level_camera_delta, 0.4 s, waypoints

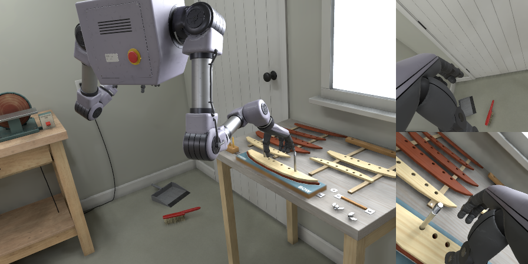R 235 586 1203, -3 100 -2, 84 3 54, 59, tips 15 10 124, 24 83 125, 5 84 125, -14 84 122, -37 91 108. L -292 368 1652, 0 100 1, -50 1 -87, 96, tips 15 12 123, 26 -105 124, 5 -106 125, -16 -106 122, -39 -100 104. Base. Camera 661, -5 36 93, 99 13 0

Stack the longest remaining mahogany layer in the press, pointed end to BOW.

R564507648501503498499t500500500i500500500m500500500r500500500l501495501 L500500501t500500500l500500500 B500500500
